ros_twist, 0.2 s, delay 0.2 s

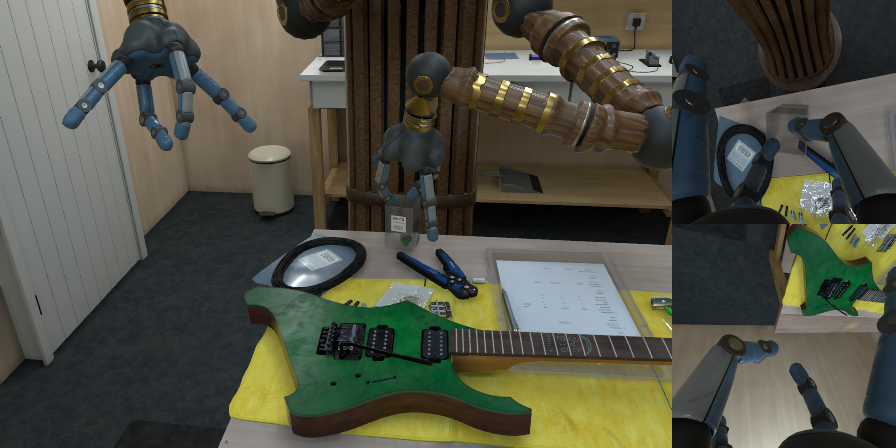R 687 -321 1259, 50 29 -82, 42 75 51, 29, tips 0 -24 179, 146 0 157, 0 25 179, -146 0 157. L 347 7 1018, -26 -17 -95, -53 85 0, 23, tips 0 21 178, 128 0 172, 0 -22 178, -128 0 172. Camera 1503 80 1532, -88 -17 -45, -17 99 -4

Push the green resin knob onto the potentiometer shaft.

right_twist: {linear: {x: 0.000, y: 0.000, z: 0.000}, angular: {x: 0.00, y: 0.00, z: 0.00}}
right_gripper: {position: 0.030}
right_thumb: {thumb_x: 0.000, thumb_y: 0.000, thumb_z: 0.000}
right_index: {index_x: 0.000, index_y: 0.000, index_z: 0.000}
right_middle: {middle_x: 0.000, middle_y: 0.000, middle_z: 0.000}
right_ring: {ring_x: 0.000, ring_y: 0.000, ring_z: 0.000}
left_twist: {linear: {x: 0.049, y: 0.044, z: 0.138}, angular: {x: 0.00, y: 0.00, z: 0.00}}
left_gripper: {position: 0.026}
left_thumb: {thumb_x: 0.000, thumb_y: 0.000, thumb_z: 0.000}
left_index: {index_x: 0.000, index_y: 0.000, index_z: 0.000}
left_middle: {middle_x: 0.001, middle_y: -0.007, middle_z: 0.004}
left_ring: {ring_x: -0.023, ring_y: 0.000, ring_z: -0.022}
